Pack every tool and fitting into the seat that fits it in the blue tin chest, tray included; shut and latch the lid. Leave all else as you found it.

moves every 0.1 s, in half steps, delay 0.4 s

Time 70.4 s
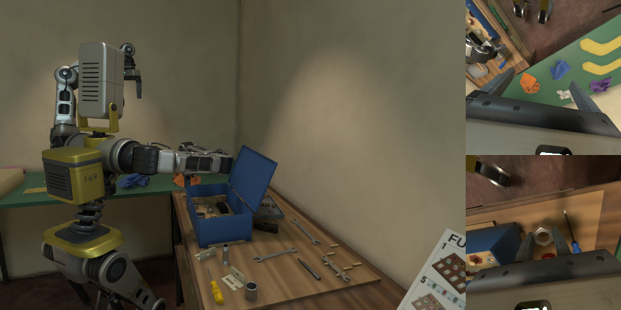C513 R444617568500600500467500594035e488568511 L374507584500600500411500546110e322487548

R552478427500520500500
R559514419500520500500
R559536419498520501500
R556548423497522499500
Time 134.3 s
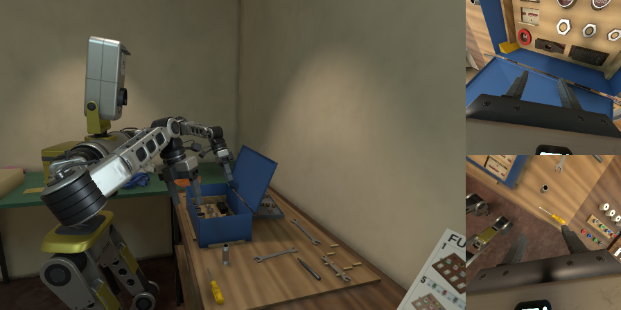C513 R468577429526597501586477455070e427547365 L497591528532589468482539590059e428543597

L484498594478472509500
L487502595478472509500
L493502594478472509500
L502502594476474510500
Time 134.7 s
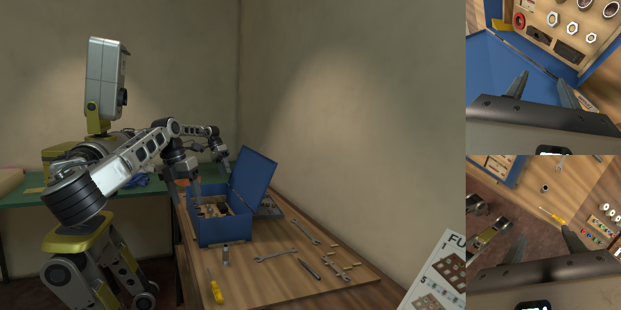C513 R468577429526597501586477455070e428548365 L493591549535585461461551576059e412547608

L514506590477474512500
L535508583477474512500
L556512568477476512500
L572526539477476512500
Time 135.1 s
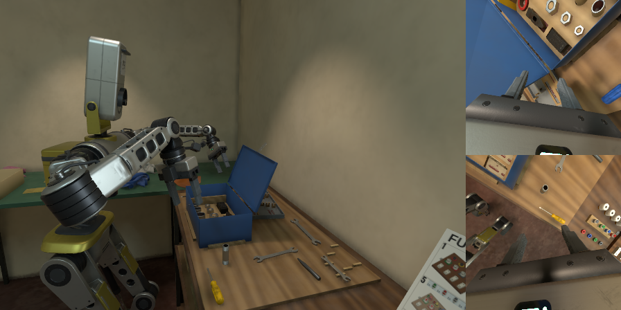C513 R468577429526597501586477455070e428548365 L490591570539580455443560556059e399551612

L583538511477476512500
L577548484476476515500e580514467
L569556464476476515500e572516464
L562560451476476515500e562530463
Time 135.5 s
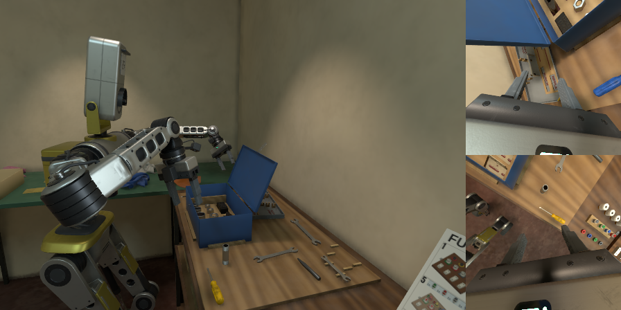C513 R468577429526597501586477455070e428548365 L497593588541575448428562532059e403552611

L555560446478478514500e553534463
L543554448484484508500
L533544455491490505500
L518526475
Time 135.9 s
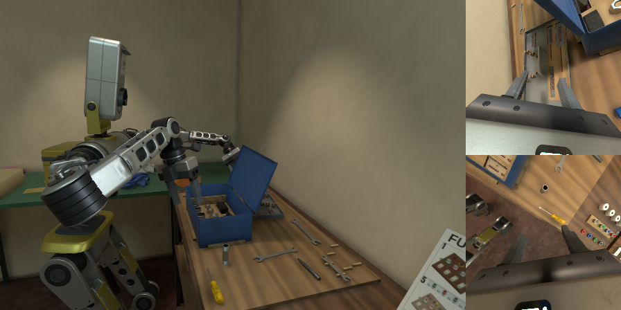C513 R468577429526597501586477455070e428548365 L514603586543569442418557507059e420555604

hold
L500500500500500500500
hold
hold
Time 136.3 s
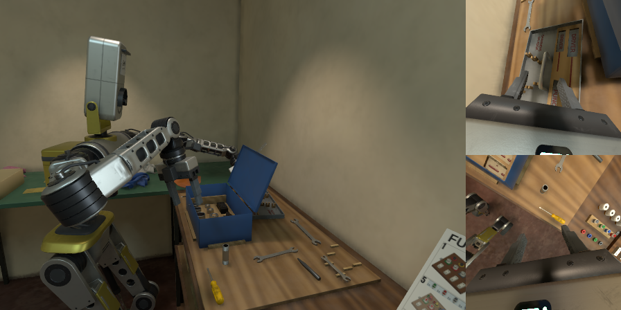C513 R468577429526597501586477455070e428548365 L524614575545564438414550489059e430562597

L505508493500500500471
L511518483
L516526475
L520528474
L519526476
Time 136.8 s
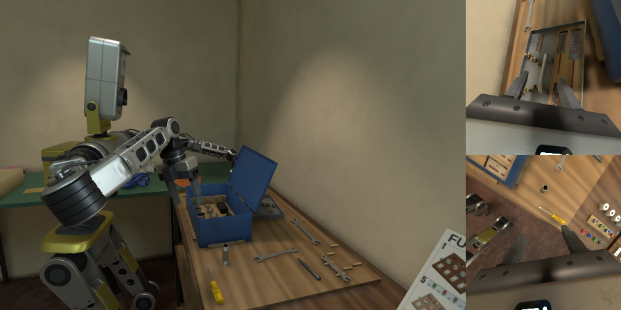C513 R468577429526597501586477455070e428548365 L525615574545564438414550489059e431563596

L517520480
L512516485
L508510489
L503506494
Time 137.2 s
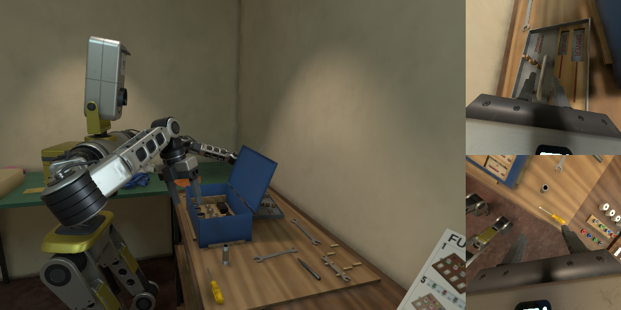C513 R468577429526597501586477455070e428548365 L528620570545564438414550489030e434566592

hold
L500500500
hold
L500500500500500500470
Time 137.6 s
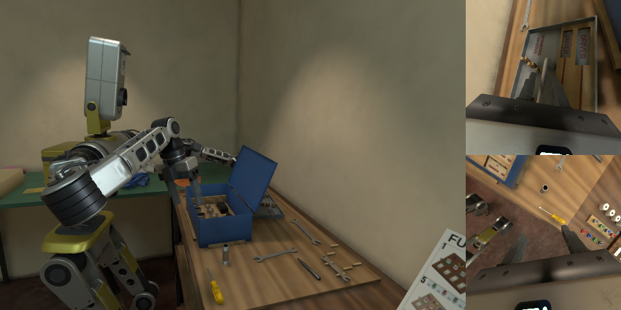C513 R468577429526597501586477455070e428548365 L531624566545564438414550489030e438568588

L500500500
hold
hold
L497498504
L488482520
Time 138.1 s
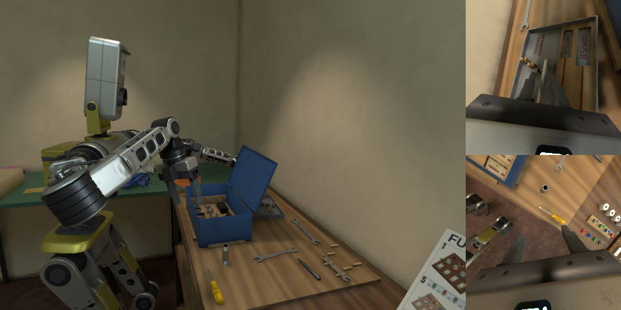C513 R468577429526597501586477455070e428548365 L531624566546564438414550489017e438569587

L477466542500498500500
L471462570499492498500
L467470592500486500500
L465472600500482500500
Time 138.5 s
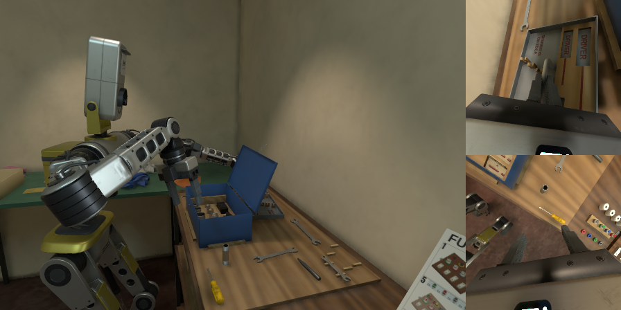C513 R468577429526597501586477455070e428548365 L530624566545564438414550489010e438568588

L461470598499480498500
L458470599499478498500
L458470599500478500500
L453470595500480500500e452478530
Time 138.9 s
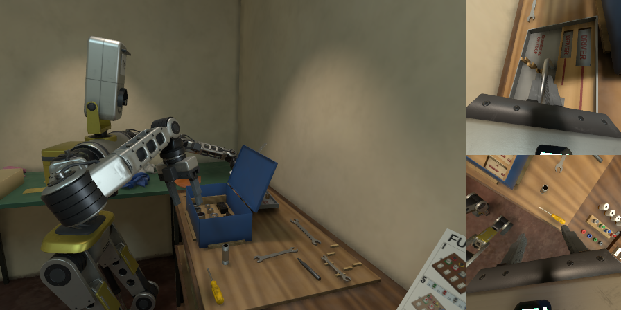C513 R468577429526597501586477455070e428548365 L524618583550565442415549482010e430565596

L446468590500480500500
L435460578500484500500
L425456563500488500500
L414452539499496498500
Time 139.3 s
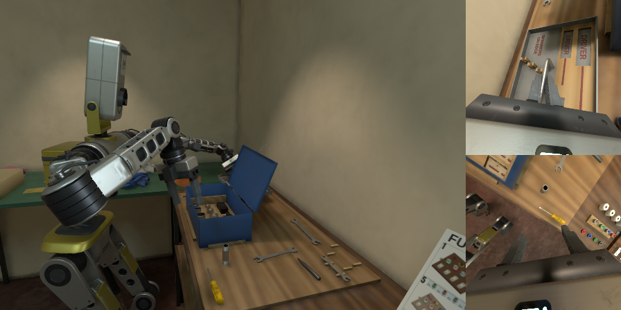C513 R468577429526597501586477455070e428548365 L515612605559565451419550469010e418561605

L407448517499504498500
L407446495500510500500
L406448477498514501500
L406448464497516499500
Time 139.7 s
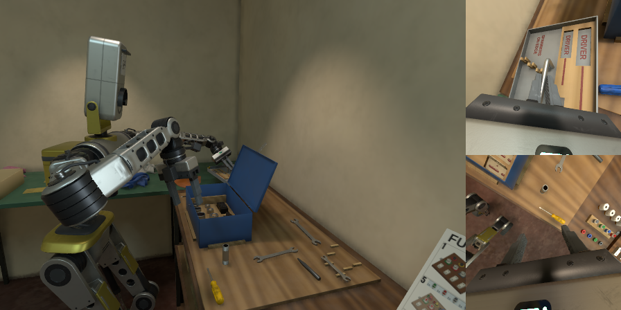C513 R468577429526597501586477455070e428548365 L499603621564565458423550460010e403557611

L409450456499516498500
L415452446500516500500
L422454435498516501500e428508484
L437458420497514499500e441510483
